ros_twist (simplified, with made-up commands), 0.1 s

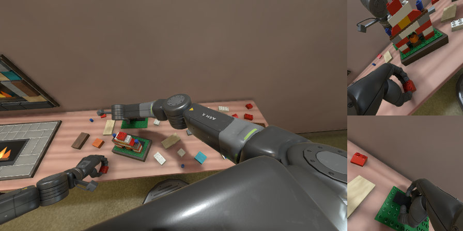R 571 82 16, 0 5 -100, 95 -31 -2, 16, tips 17 25 107, 17 67 108, 6 45 63, -10 43 56, -22 41 51. L 314 251 25, -1 0 -100, -90 43 1, 26, tips 15 -25 124, 24 -67 125, 6 -66 125, -10 -43 56, -22 -42 51. Base. Head -20 54. Camera 61 -22 664, 55 -20 -81, -34 -94 0

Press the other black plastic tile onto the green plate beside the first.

right_twist: {linear: {x: 0.000, y: 0.000, z: 0.000}, angular: {x: 0.00, y: 0.00, z: 0.00}}
right_gripper: {position: 0.001}
right_thumb: {thumb_x: 0.000, thumb_y: 0.000, thumb_z: 0.000}
right_index: {index_x: 0.000, index_y: 0.000, index_z: 0.000}
right_middle: {middle_x: 0.000, middle_y: 0.000, middle_z: 0.000}
right_ring: {ring_x: 0.000, ring_y: 0.000, ring_z: 0.000}
right_little: {little_x: 0.000, little_y: 0.000, little_z: 0.000}
left_twist: {linear: {x: 0.000, y: 0.000, z: 0.000}, angular: {x: 0.00, y: 0.00, z: 0.00}}
left_gripper: {position: 0.011}
left_thumb: {thumb_x: 0.000, thumb_y: 0.000, thumb_z: 0.000}
left_index: {index_x: 0.000, index_y: 0.000, index_z: 0.000}
left_middle: {middle_x: 0.000, middle_y: 0.000, middle_z: 0.000}
left_ring: {ring_x: 0.000, ring_y: 0.000, ring_z: 0.000}
left_little: {little_x: 0.000, little_y: 0.000, little_z: 0.000}
cmd_vel: {linear: {x: 0.000, y: 0.000}, angular: {z: 0.00}}
head: {pan: 0.00, tilt: 0.00}
